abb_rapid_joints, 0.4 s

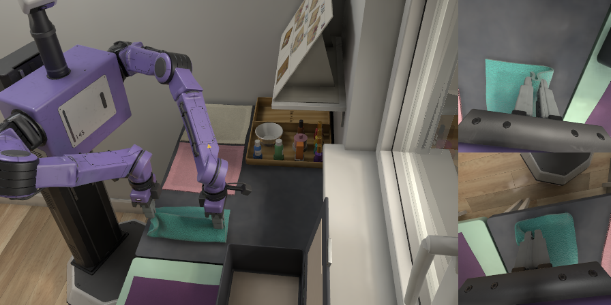R joints 117 30 52 124 -64 -68 82, 372 -91 834, 0 -1 -100, -35 94 -1, 3. L joints 109 -13 34 57 -14 -69 -98, 573 -23 822, 0 0 -100, 35 -94 0, 12. Torso joints 701. Base. Camera 1075 -710 1829, -41 63 -66, 87 49 -7
T_ROB_R: MoveAbsJ [116.7,29.9,51.7,124.1,-64.0,-68.3,82.5], vmax, fine, tool0;
T_ROB_R: g_MoveTo 3.4;
T_ROB_L: MoveAbsJ [109.2,-12.7,33.8,57.4,-14.2,-68.6,-98.3], vmax, fine, tool0;
T_ROB_L: g_MoveTo 12.0;
Set_torso [700.9];
Set_base [0.0,0.0,0.0];

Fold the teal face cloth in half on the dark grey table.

T_ROB_R: MoveAbsJ [111.4,21.3,51.1,120.9,-69.9,-63.3,88.3], vmax, fine, tool0;
T_ROB_R: g_MoveTo 3.5;
T_ROB_L: MoveAbsJ [109.1,-10.0,31.7,63.6,-17.5,-61.7,-100.3], vmax, fine, tool0;
T_ROB_L: g_MoveTo 8.2;
Set_base [-0.1,0.0,0.0];
